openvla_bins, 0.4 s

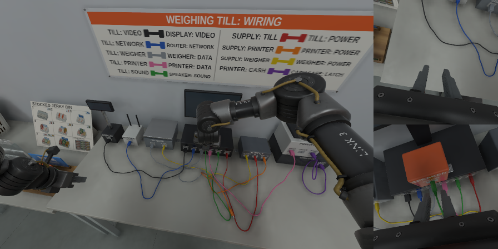R 97 97 711, 10 31 94, 98 15 -16, 22. L -428 214 568, 7 39 92, 99 11 -13, 30. Base. Head 0 42. Camera 690, 0 -74 -67

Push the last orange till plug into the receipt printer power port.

129 133 104 129 170 166 52 128 128 128 128 128 128 69 128 128 128 128 128
